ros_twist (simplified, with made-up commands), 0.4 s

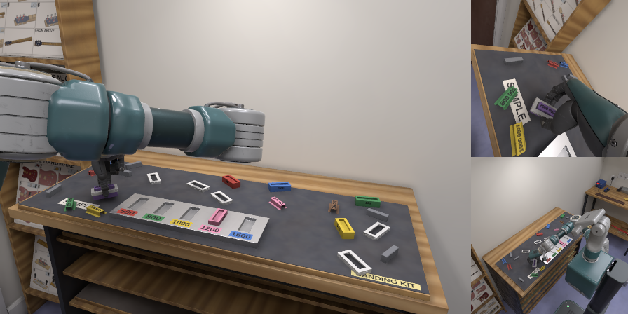R 432 41 51, 0 0 -100, 79 61 0, 27, tips 15 22 124, 24 64 126, 7 65 125, -10 41 57, -22 41 52. Base. Camera -243 -544 456, 89 30 -36, 32 -95 1

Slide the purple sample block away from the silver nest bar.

twist: {linear: {x: 0.017, y: 0.058, z: -0.001}, angular: {x: -0.02, y: 0.00, z: 1.02}}
gripper: {position: 0.012}
thumb: {thumb_x: 0.000, thumb_y: 0.000, thumb_z: 0.000}
index: {index_x: 0.000, index_y: 0.000, index_z: 0.000}
middle: {middle_x: 0.000, middle_y: 0.000, middle_z: 0.000}
ring: {ring_x: -0.002, ring_y: 0.002, ring_z: -0.002}
little: {little_x: 0.000, little_y: 0.000, little_z: 0.000}
cmd_vel: {linear: {x: 0.000, y: 0.000}, angular: {z: 0.000}}
